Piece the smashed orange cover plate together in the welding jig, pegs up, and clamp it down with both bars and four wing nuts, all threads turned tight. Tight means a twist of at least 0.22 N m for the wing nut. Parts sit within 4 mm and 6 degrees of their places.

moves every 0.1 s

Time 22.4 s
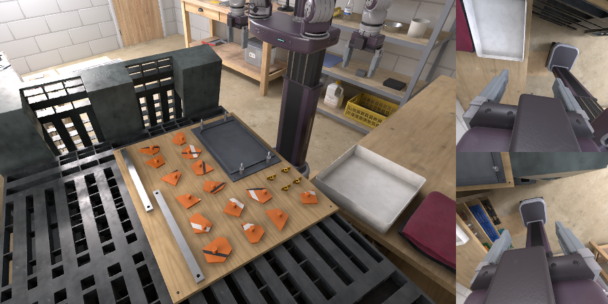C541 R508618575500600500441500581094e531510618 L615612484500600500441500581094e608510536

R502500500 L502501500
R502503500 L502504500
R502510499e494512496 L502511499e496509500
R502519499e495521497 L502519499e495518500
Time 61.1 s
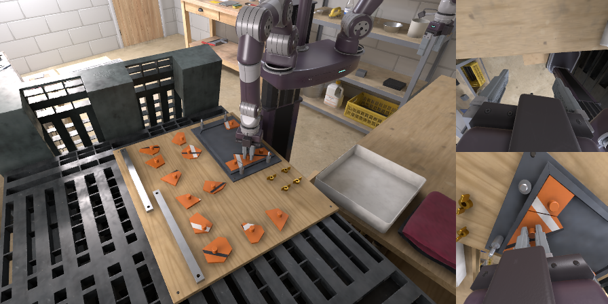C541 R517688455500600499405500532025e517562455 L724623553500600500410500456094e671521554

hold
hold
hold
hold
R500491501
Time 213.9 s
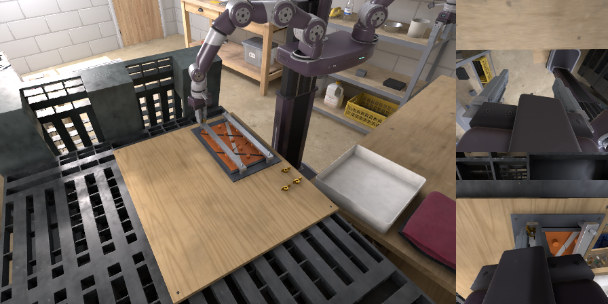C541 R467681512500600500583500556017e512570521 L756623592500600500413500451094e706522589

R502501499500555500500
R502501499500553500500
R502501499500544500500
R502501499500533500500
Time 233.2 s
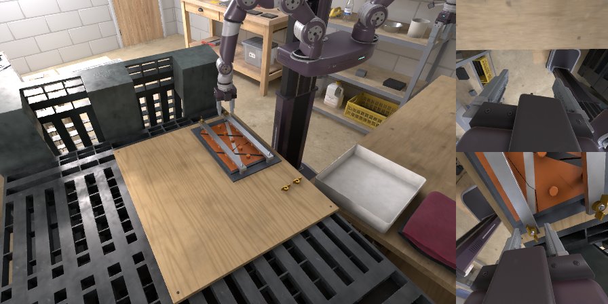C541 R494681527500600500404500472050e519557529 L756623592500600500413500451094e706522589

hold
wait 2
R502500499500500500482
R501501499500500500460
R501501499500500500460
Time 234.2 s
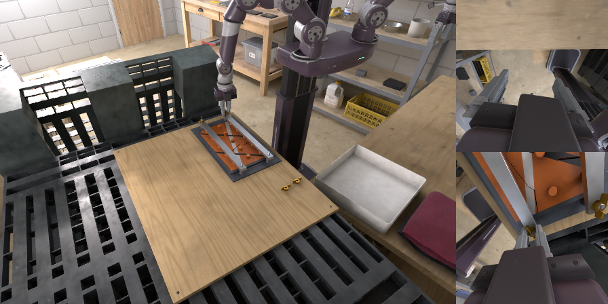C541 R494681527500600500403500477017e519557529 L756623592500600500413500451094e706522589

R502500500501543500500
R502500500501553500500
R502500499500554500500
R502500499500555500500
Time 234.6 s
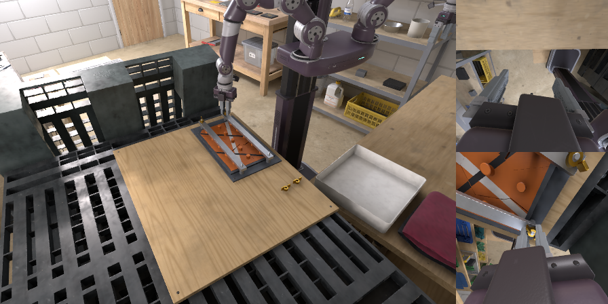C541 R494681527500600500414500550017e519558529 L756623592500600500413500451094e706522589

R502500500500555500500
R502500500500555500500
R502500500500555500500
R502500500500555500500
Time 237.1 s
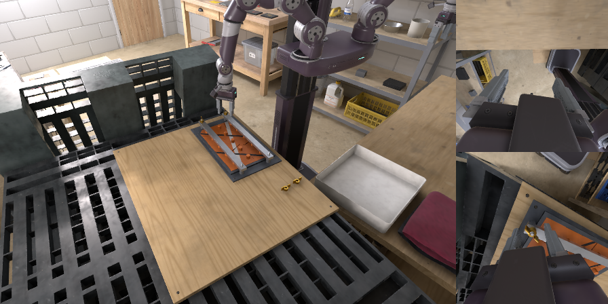C541 R494681527500600500592500462050e519558529 L756623592500600500413500451094e706522589

R502494498500499501500
R503488496500498501500
R507485489500494500500
R511485482500489500500
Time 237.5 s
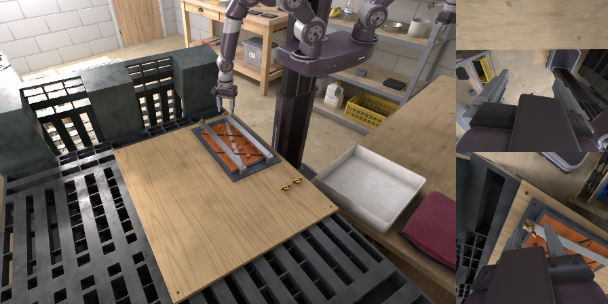C541 R495677525499600500594501466050e522554528 L756623592500600500413500451094e706522589

R516491471501482500500
R520497462500476500500
R526500452500470499500
R529500445500466500500
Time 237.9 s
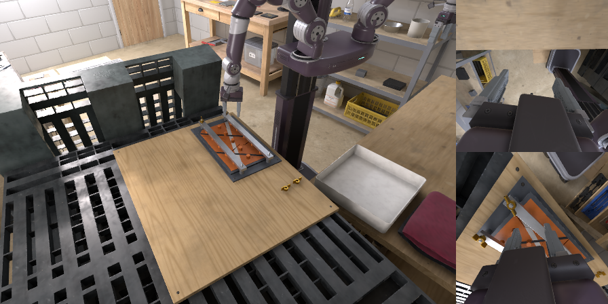C541 R502675510500600500600500499050e527551517 L756623591500600500413500451094e706522589

R532501440500463500500
R533501438499461500500
R533500438499461499500
R533500438499462499500
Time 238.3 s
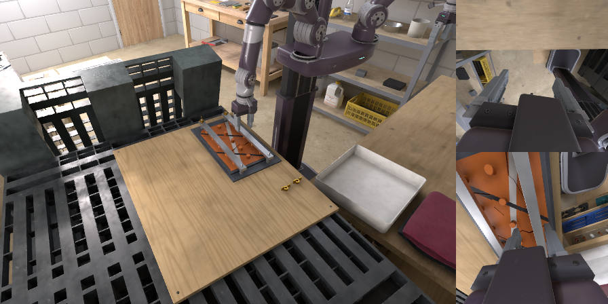C541 R515675484499600501586500551050e537552499 L756623591500600500413500451094e706522589

R533501438499462500500
R533501438499461500500
R533500437499461499500
R534500437499461499500
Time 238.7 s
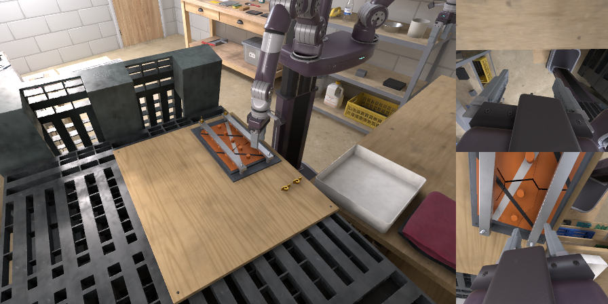C541 R527675458499600500545500589050e549556484 L756623591500600500413500451094e706522589

R533501437499461499500
R533501438499462499500
R531501442499464499500
R529503447499467500500
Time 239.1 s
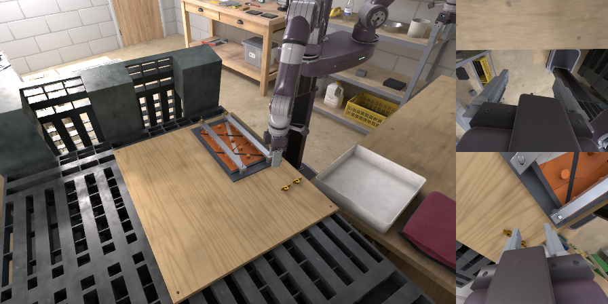C541 R539675433499600501492499600050e559564473 L756623591500600500413500451094e706522589

R524507456499472500500
R519510466499478499500
R513511476499485499500
R508509485499491500500
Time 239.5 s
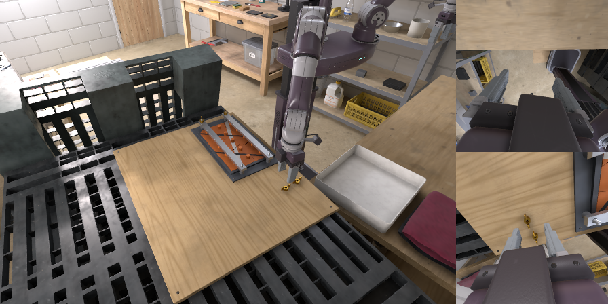C541 R547678418500600501460499592050e565575466 L756623591500600500413500451094e706522589

R504505493
R502502498499499500500
hold
hold
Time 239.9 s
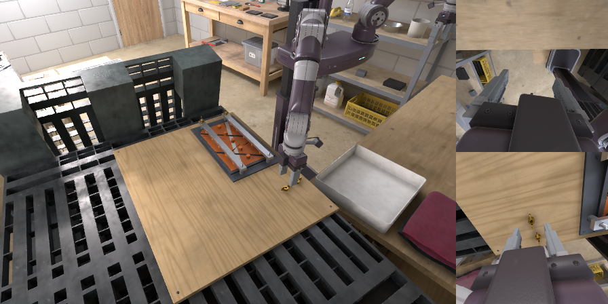C541 R548679416500600500457500590050e565577466 L756623592500600500413500451094e706522589

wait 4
R501501500
hold
hold
hold
R501511499500499500480
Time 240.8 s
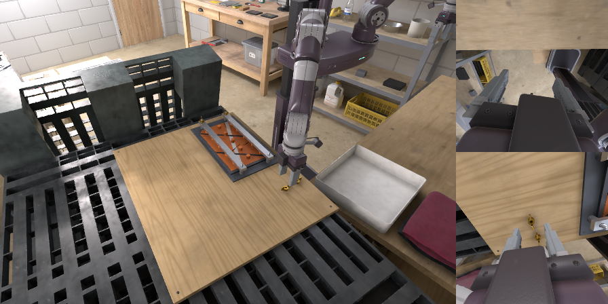C541 R547679416500600499457500590050e565577466 L756623592500600500413500451094e706522589

R501521498500497500500
R501524498
R501520499499498501500
R501518500
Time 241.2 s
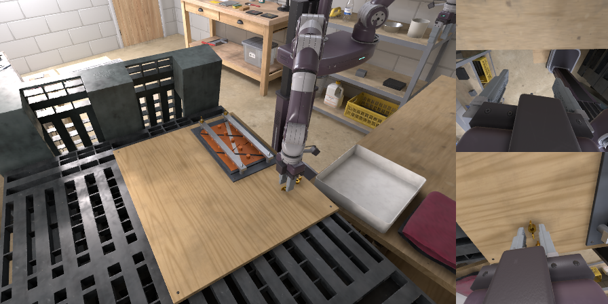C541 R547689415499600499454501589030e565584465 L756623591500600500413500451094e706522589

R501515500
R501509500
hold
R502501500
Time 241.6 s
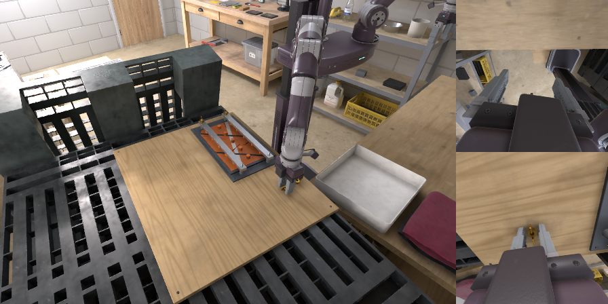C541 R547692415499600499454501589030e564588464 L756623592500600500413500451094e706522589

R502501500500500500470
hold
hold
hold
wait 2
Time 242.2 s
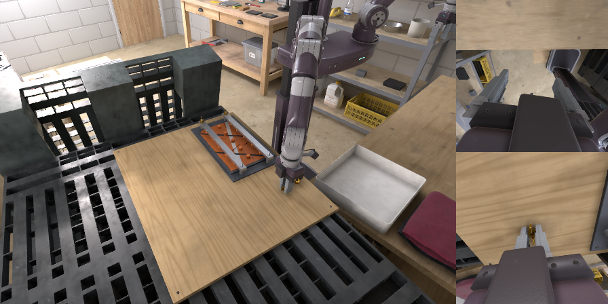C541 R547692415499600499454501589017e564588464 L756623592500600500413500451094e706522589

R497491502
R492481505
R483471509
R474467514501501500500
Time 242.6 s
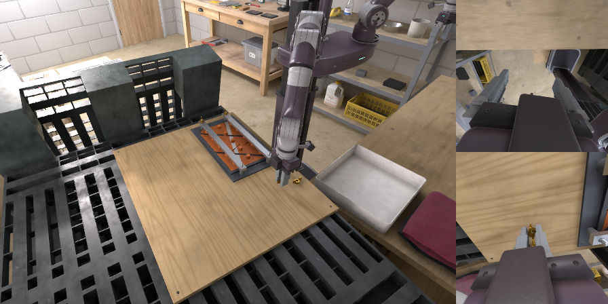C541 R541683418499600498454501589017e562581466 L756623591500600500413500451094e706522589

R462472520
R454482525501501500500
R450491526501501500500
R451497525501502501500
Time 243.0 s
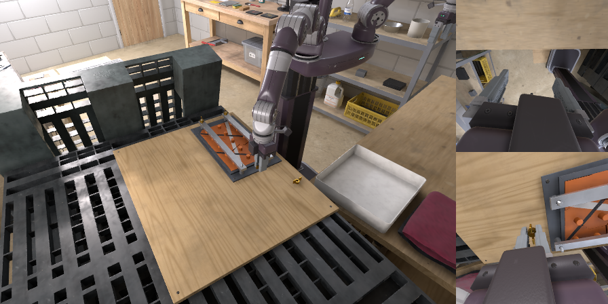C541 R522676429500600499455501589017e551572473 L756623592500600500413500451094e706522589

R459500522
R468500518
R479500512
R487500507
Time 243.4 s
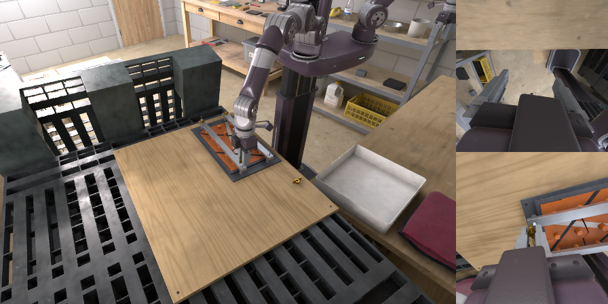C541 R510676436499600499456500590017e543572477 L756623592500600500413500451094e706522589

R495500503
hold
hold
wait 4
R502503501
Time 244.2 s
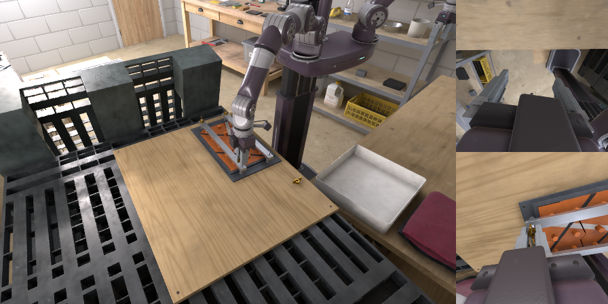C541 R508676436499600500456500590017e542573478 L756623592500600500413500451094e706522589

R502505501500502500500
R502506500500509499500
R502505500500517500500
R502504500500525500500
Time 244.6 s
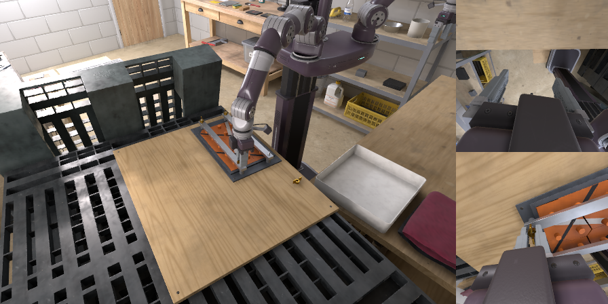C541 R508678437500600500468500595017e542574478 L756623592500600500413500451094e706522589

R502504500500529500500
R502506500500522500500
R502505500500514500500
R502503500500519500500
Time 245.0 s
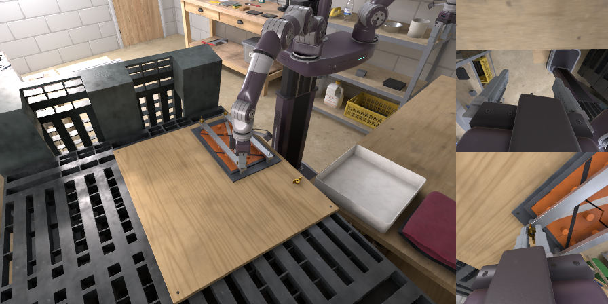C541 R508680437500600499503501600017e541576477 L756623591500600500413500451094e706522589

R502501501500530500500
R502501501501543500500
R502500501501551500500
R502500501500551500500
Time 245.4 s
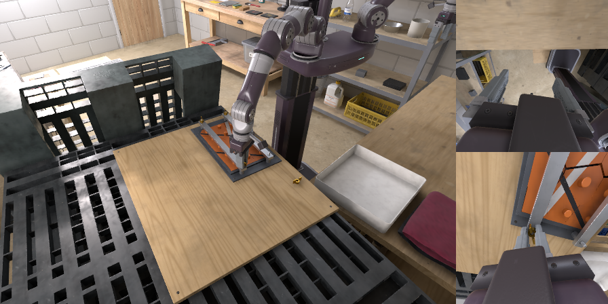C541 R508680437500600500562500578017e541576477 L756623591500600500413500451094e706522589

R502500501500544500500
R502500501500527500500
hold
hold
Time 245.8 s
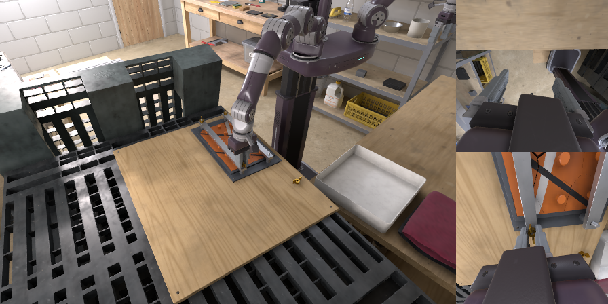C541 R508680437500600499584501554017e541576477 L756623591500600500413500451094e706522589

hold
R502500501501500500533
hold
hold
hold
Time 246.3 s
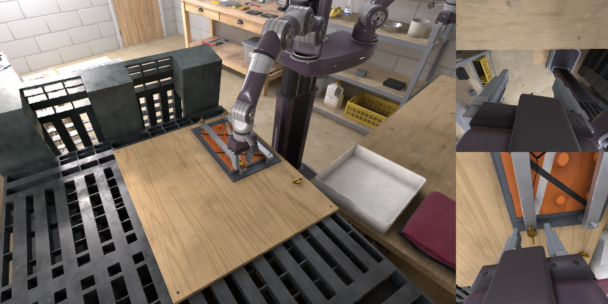C541 R509680437500600500584500554050e541576477 L756623592500600500413500451094e706522589

R501497501500499500500
R499492504500498500500
R499491510500496500500
R500495519500494500500
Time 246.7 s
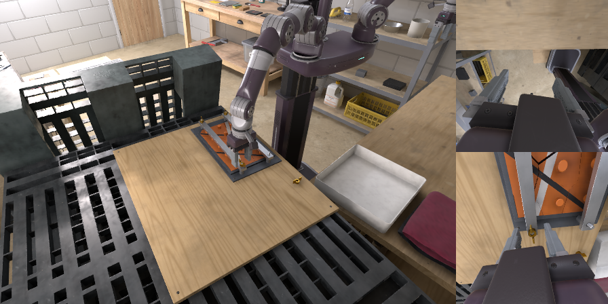C541 R508678439500600500583500556050e541573479 L756623591500600500413500451094e706522589

R504499523500491500500
R507500522500490500500e493487507 Le491495500
R513500516500489500500
R519500508501489500500
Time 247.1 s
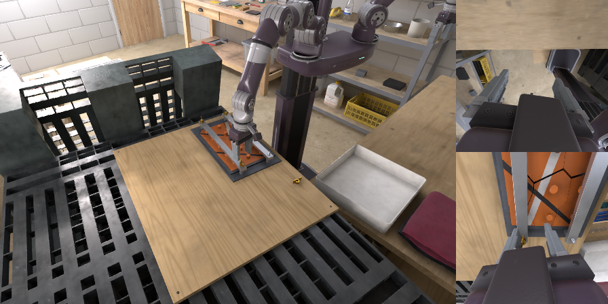C541 R510677447500600499574501568051e540566481 L756623592500600500413500451094e706522589

R523501499501489500500
R523501490501489500500
R519500484500489500500
R513500480500489500500
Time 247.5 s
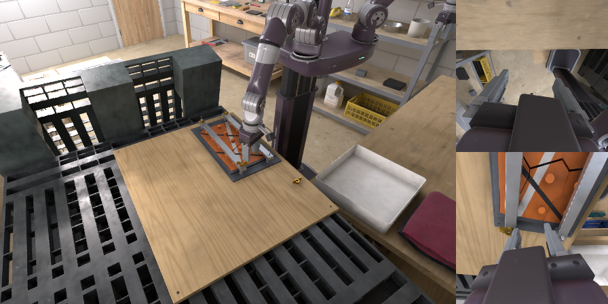C541 R518677444500600500562500578050e545565479 L756623592500600500413500451094e706522589

R503500481500488500500
R492501484500488500500
R483501490499489500500
R476500497499489500500
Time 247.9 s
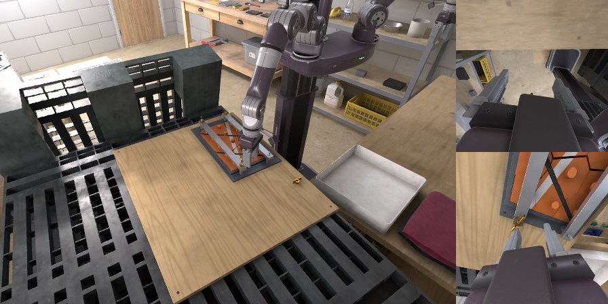C541 R515678438500600500548500588049e545570477 L756623592500600500413500451094e706522589

R473500505500489500500
R474500512500489500500
R480500517499489501500
R490500520500489501500
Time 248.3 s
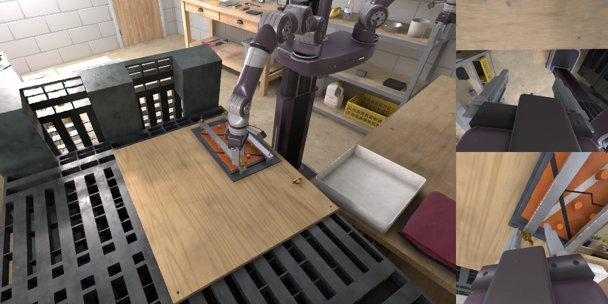C541 R505678443500600500533500595050e538571480 L756623591500600500413500451094e706522589

R501500519500489501500
R512500516501490501500
R520500511501489500500
R525500504501489500500
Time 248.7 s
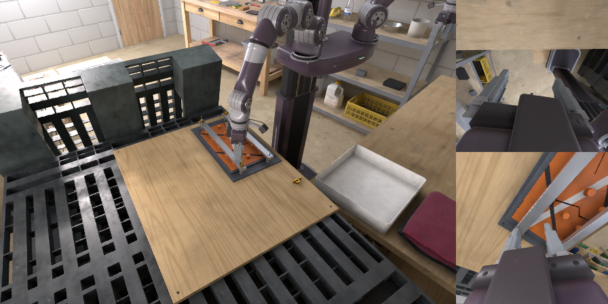C541 R508677449500600500517500599051e539567482 L756623591500600500413500451094e706522589

R525501496500489500500
R522501489500489500500
R513500484500489500500
R503500481500489500500
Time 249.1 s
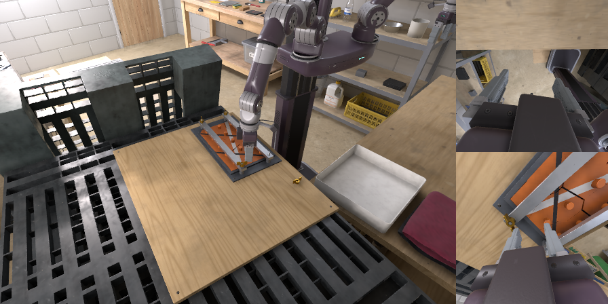C541 R515678445499600500501500600049e543566480 L756623592500600500413500451094e706522589

R491501482500489500500
R481500484500488500500
R475500489499488500500
R471500494499489500500
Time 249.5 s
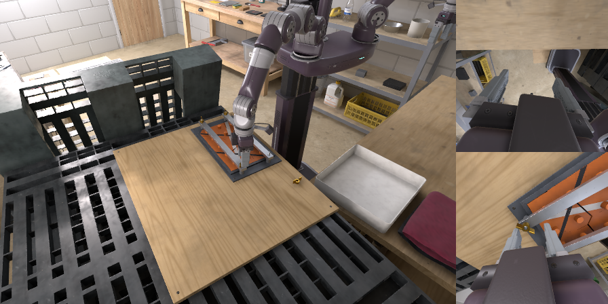C541 R508678439500600500484500599050e541572478 L756623592500600500413500451094e706522589

R473500502499489500500
R481501510500489501500
R491500515500489501500
R502499519500490501500
